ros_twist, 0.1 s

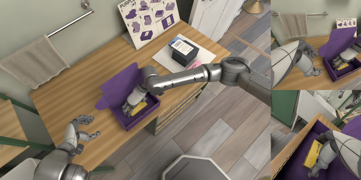R 630 12 822, 0 0 -100, 1 100 0, 104, tips 8 -16 130, 25 118 132, 7 118 133, -11 118 128. L 623 234 1004, -4 -57 -82, -100 7 0, 49, tips 13 -18 134, 25 -83 135, 7 -84 135, -11 -85 132. Base. Camera 365 145 1627, 40 -21 -89, -62 -78 -9

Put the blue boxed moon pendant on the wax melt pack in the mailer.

right_twist: {linear: {x: 0.000, y: -0.001, z: 0.203}, angular: {x: 0.00, y: 0.00, z: 0.00}}
right_gripper: {position: 0.104}
right_thumb: {thumb_x: 0.000, thumb_y: 0.000, thumb_z: 0.000}
right_index: {index_x: 0.000, index_y: 0.000, index_z: 0.000}
right_middle: {middle_x: 0.000, middle_y: 0.000, middle_z: 0.000}
right_ring: {ring_x: 0.000, ring_y: 0.000, ring_z: 0.000}
left_twist: {linear: {x: 0.000, y: 0.000, z: 0.000}, angular: {x: 0.00, y: 0.00, z: 0.00}}
left_gripper: {position: 0.049}
left_thumb: {thumb_x: 0.000, thumb_y: 0.000, thumb_z: 0.000}
left_index: {index_x: 0.000, index_y: 0.000, index_z: 0.000}
left_middle: {middle_x: 0.000, middle_y: 0.000, middle_z: 0.000}
left_ring: {ring_x: 0.000, ring_y: 0.000, ring_z: 0.000}
cmd_vel: {linear: {x: 0.000, y: 0.000}, angular: {z: 0.00}}
